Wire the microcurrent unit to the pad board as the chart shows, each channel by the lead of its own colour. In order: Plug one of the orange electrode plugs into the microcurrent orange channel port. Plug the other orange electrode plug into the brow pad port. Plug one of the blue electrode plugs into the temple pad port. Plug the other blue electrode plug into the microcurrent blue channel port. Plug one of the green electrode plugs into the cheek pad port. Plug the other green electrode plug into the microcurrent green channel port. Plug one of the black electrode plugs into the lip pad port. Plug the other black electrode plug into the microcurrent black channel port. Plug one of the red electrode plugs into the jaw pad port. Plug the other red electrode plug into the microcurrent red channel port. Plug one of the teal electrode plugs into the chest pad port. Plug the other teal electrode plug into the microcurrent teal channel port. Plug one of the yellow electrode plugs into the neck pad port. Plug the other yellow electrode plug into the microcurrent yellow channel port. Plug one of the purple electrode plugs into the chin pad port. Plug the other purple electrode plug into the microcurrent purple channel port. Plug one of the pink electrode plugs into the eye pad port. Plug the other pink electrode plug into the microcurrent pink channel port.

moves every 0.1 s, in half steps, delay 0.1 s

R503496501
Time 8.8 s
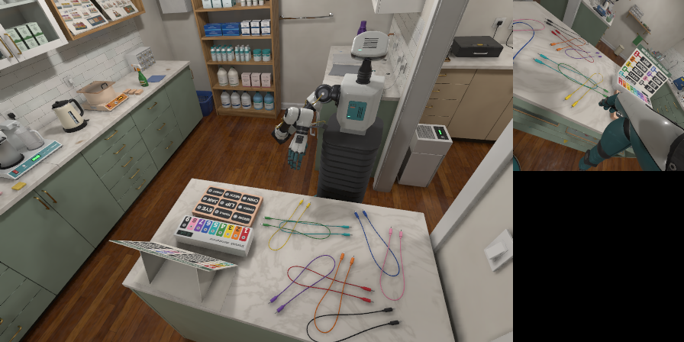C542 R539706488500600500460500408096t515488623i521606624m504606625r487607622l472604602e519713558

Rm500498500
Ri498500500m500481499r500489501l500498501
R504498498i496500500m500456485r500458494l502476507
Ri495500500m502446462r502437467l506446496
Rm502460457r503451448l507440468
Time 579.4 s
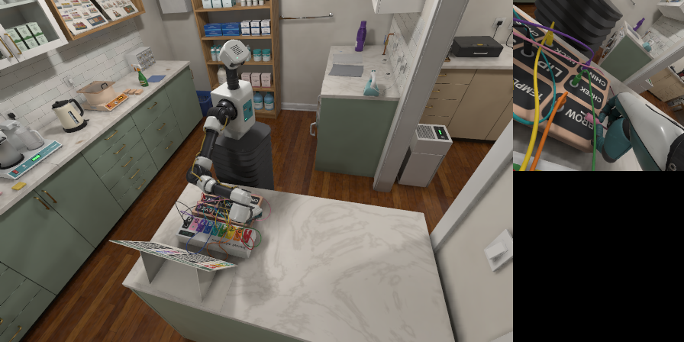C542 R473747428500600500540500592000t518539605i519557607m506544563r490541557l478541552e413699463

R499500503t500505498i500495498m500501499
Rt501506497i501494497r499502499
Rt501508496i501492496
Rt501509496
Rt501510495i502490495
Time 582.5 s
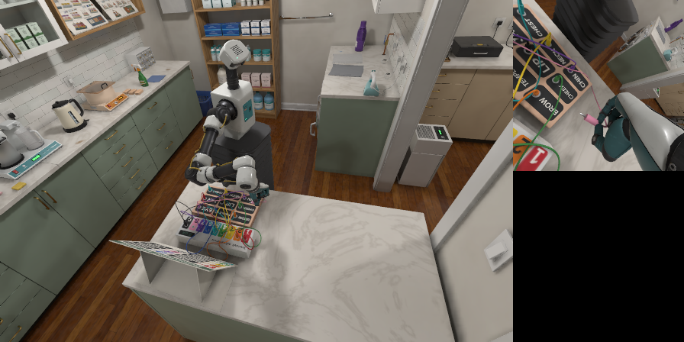C542 R486712429515593467518530594000t517540605i519556607m506545563r490543556l478542551e414687457

R541428557471478484500
R549426564471480481500
R552426565473484476500t502512493
R556424565476490472500
R558420559479496470500
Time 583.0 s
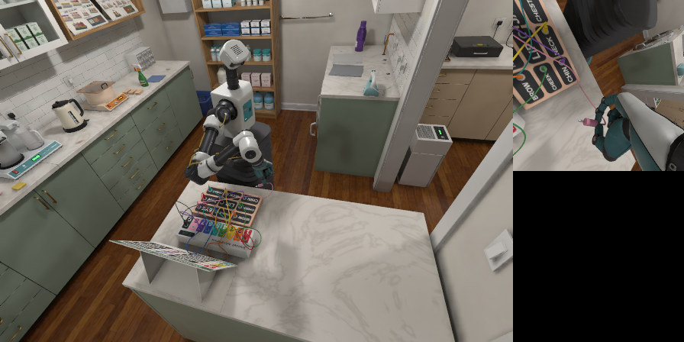C542 R497695442535579450510549586000t516541606i523554607m506545563r490543556l478542551e417686456

R563416556486500467500t503510495i498491495
R556424544490504469500t502508495i497492495
R543440533494504473500t502507496i496493496
R525464520498504483500t502505497i496495497
R510482510t503505498
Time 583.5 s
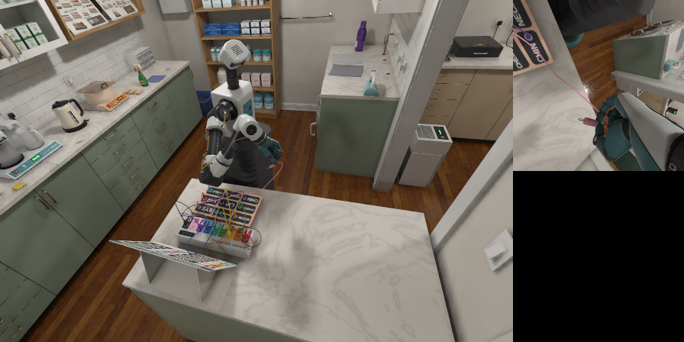C542 R510678452552564443524554581000t515540606i519555608m506545563r490543556l478542551e432692456

Ri501494497
R502496504t502506497
hold
hold
hold
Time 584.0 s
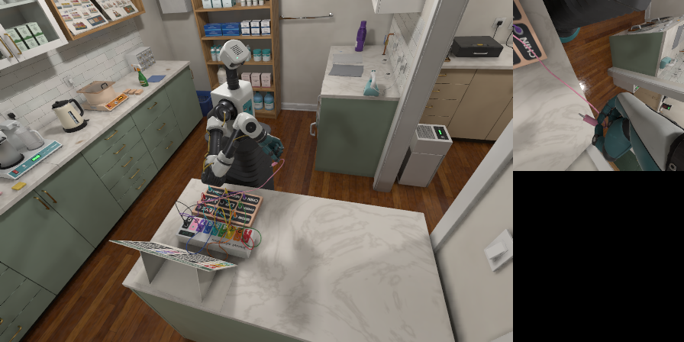C542 R510677453553563442525553581000t516540606i519555608m506545563r490543556l478542551e433692456

B498499498
B492496493
B482492485
R493494504 B472489476
B463485469
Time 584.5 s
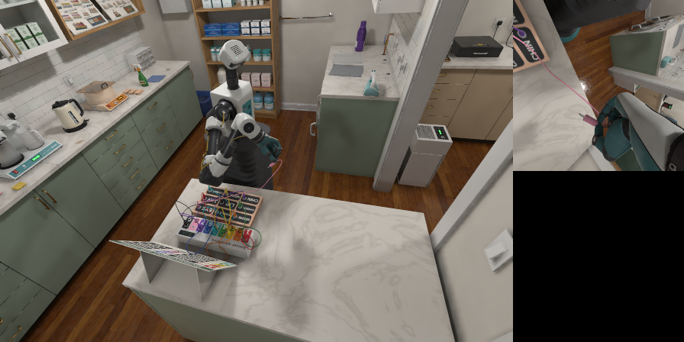C542 R503677452551563441527553580000t516540606i519555608m506545563r490543556l478542551e420691458

B457482463
B453481460
B452482459
B454482461
B459483465
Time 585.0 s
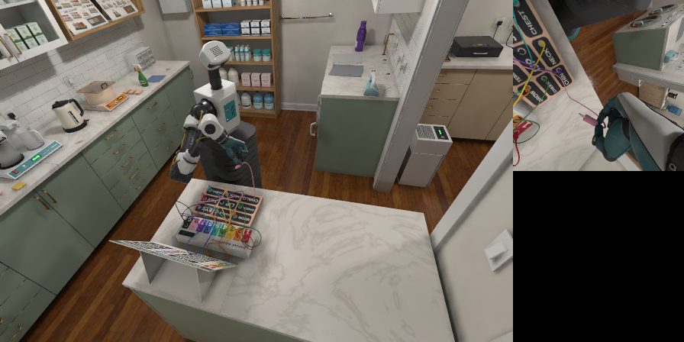C542 R457677453542563434539553575000t516540606i519555608m506545563r490543556l478542551e382693469

B465485470
B473489477
B484493486
hold
hold
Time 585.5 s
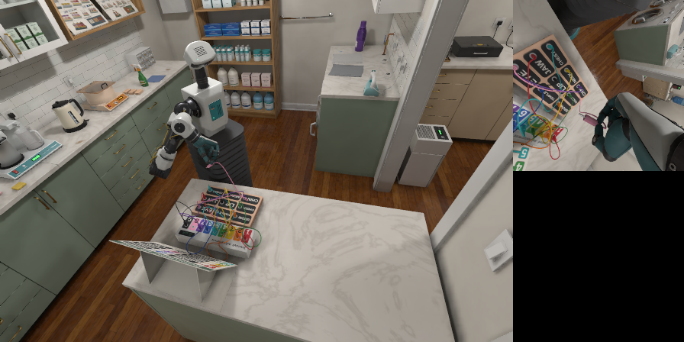C542 R435677456537562431544553572000t516540606i519555608m506545563r490543556l478542551e363693476

hold
hold
hold
hold
hold
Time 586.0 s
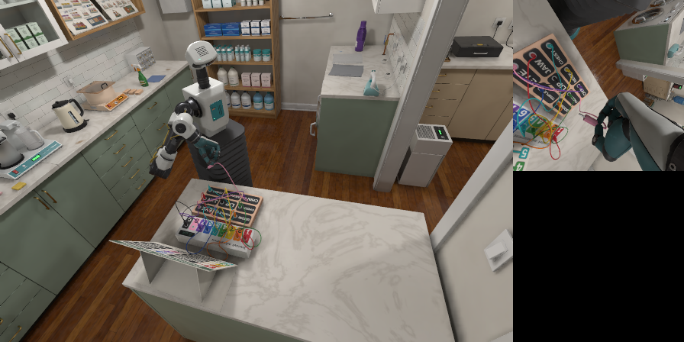C542 R436677455537563431544553572000t516540606i519555608m506545563r490543556l478542551e362692476

hold
hold
hold
R510478497494498494500
R517454493491494487500
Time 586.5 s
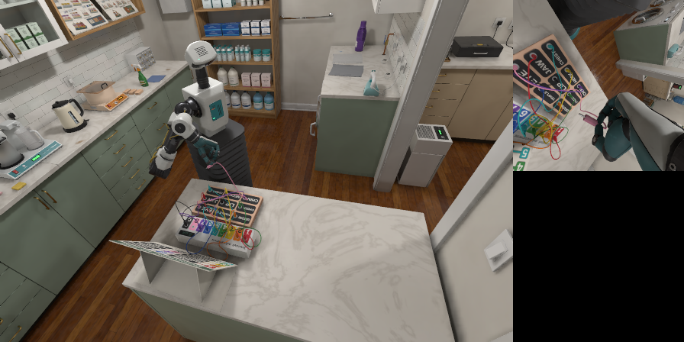C542 R437676454538562431544553572000t516540606i519555608m506545563r490543556l478542551e363692476

R527424487484490479500
R534404483480486472500
R537392480476484470500
R534386479476484470500
R530386479476484470500
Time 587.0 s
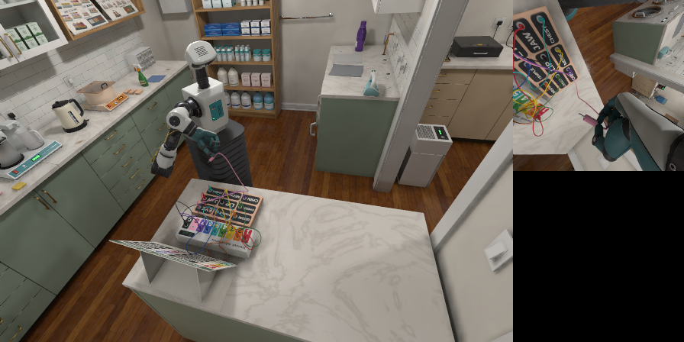C542 R444654450556541428548554569000t516540606i519555608m506545563r490543556l478542551e371687472

R526384477475482471500
R518388467476482472500
R513394454478480476500
R507428430485478481500
R503470409494478489500t502508496i501492496
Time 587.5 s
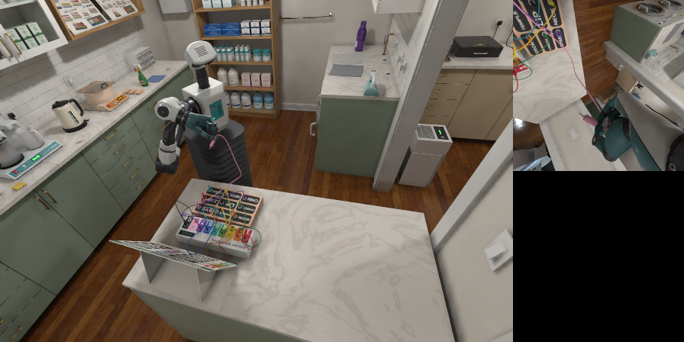C542 R449631442572517433549556567000t516540606i519555608m506545563r490543556l478542551e379678468

R495522404505482497500t502509495i502491495
R488558413514484504500t502508496i501492496
R482586430520488507500t502509495i502491495
R477596442522490511500t502506497i501494497
R473602455522492511500
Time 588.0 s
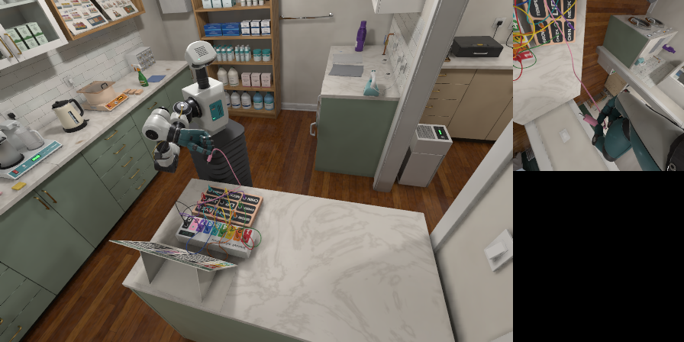C542 R447644420581524447538548579000t516540606i519555608m506545563r490543556l478542551e376679469

R470602462524494510500
R465604469524494510500
R461604476525494512500
R458606482526496511500
R454606487526496511500
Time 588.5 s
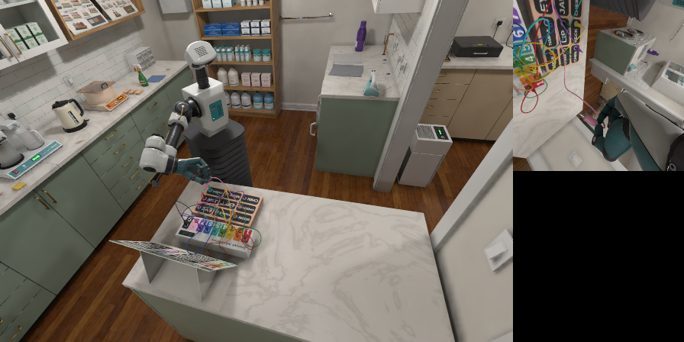C542 R440667412581539456530536588000t517540606i519555608m506545563r490543556l478542551e369683471

R450604491525498509500
R446602498525498509500
R440602503527498508500
R439598509527498508500
R434594513526500506500
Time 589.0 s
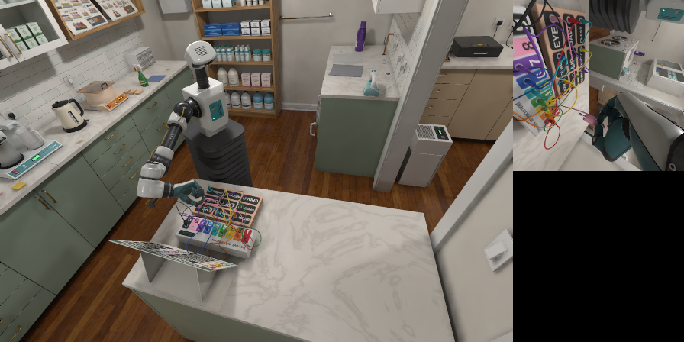C542 R425696411579554469527515595000t517540606i519555608m506545563r490543556l478542551e362687474

R434590516524500507500
R441574517521502505500
R454554516516500505500
R471530514511500503500
R485514510
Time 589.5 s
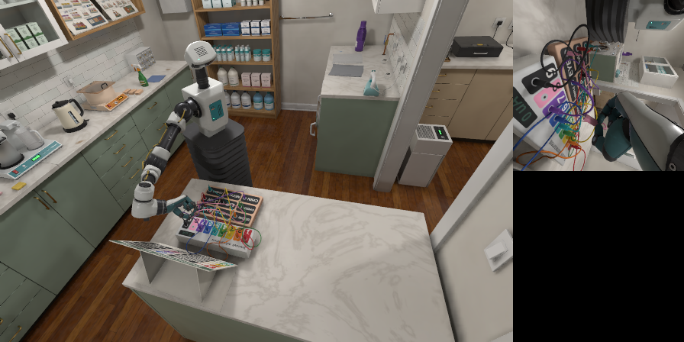C542 R413712414576561478527502596000t517540606i519555608m506545563r490543556l478542551e356689477

R494504506
R498500505501500502500
hold
hold
hold
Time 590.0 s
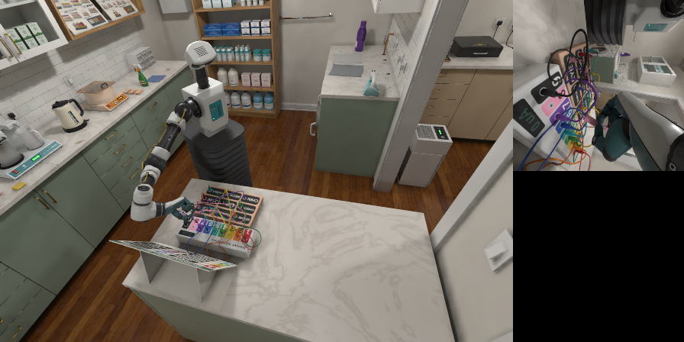C542 R412714414576562479527500596000t517540606i519555608m506545563r490543556l478542551e356689477

hold
hold
R500494504
R498494505
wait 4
R503510505
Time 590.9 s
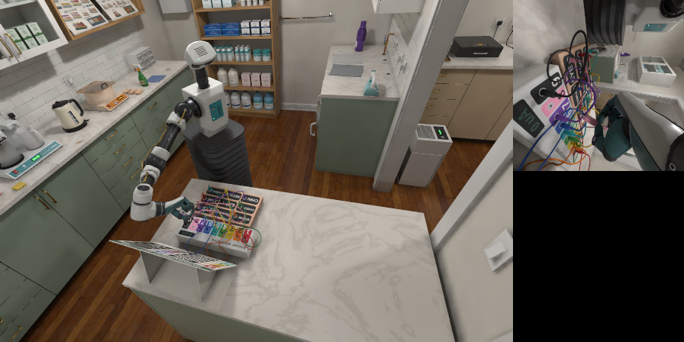C542 R411714414576562479527500596000t517540606i519555608m506545563r490543556l478542551e356689477

R505526504
R505546504
R503554505
R503546505
R500528504
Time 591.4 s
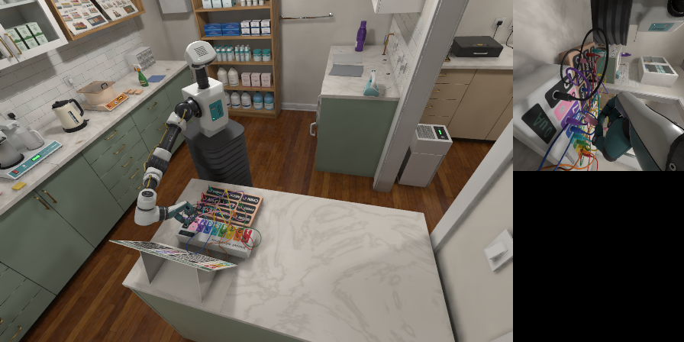C542 R412724415576562479527500596000t517540606i519555609m506545563r490543556l478542551e358692478

R500510504
hold
hold
hold
hold
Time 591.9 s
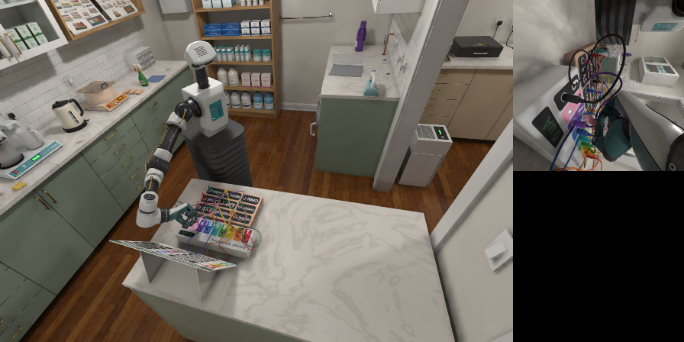C542 R412725415576562479527500596000t517540606i519555608m506545563r490543556l478542551e358693478

hold
R498502501497502495500
R497508499497502490500
R497512499t502507496i502494496
R500512500497500495500t502508495i502492495
R505512502t502510495i502491495
R507512505499500498500t502511494i501490494
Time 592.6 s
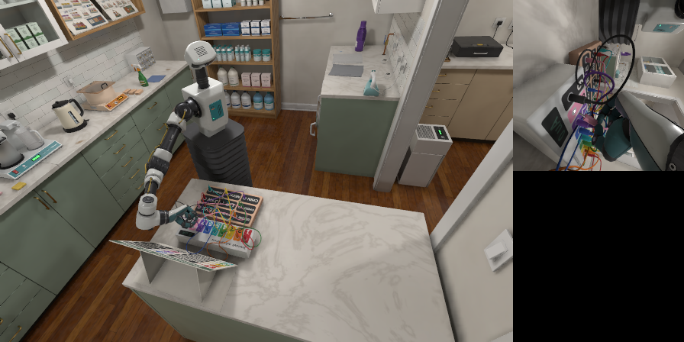C542 R412728414579557478527500596000t517540606i520555608m506545563r490543556l478542551e358694478

R510510506t502512493i501489493
R510510506t502513493i500488493
R509510504
R506508503
hold
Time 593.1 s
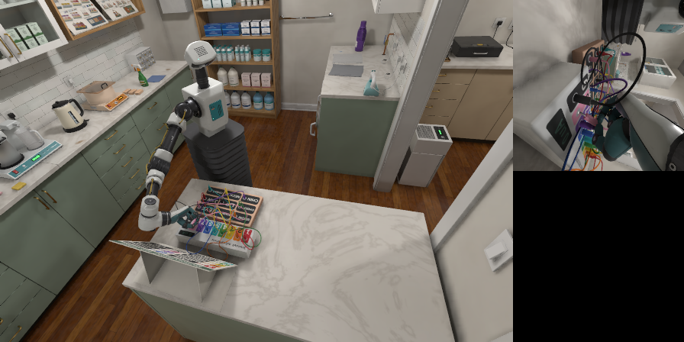C542 R413730415579557478527500596000t517541606i521555608m506545563r490543556l478542551e359695479

hold
hold
hold
hold
R501502502
R499502503
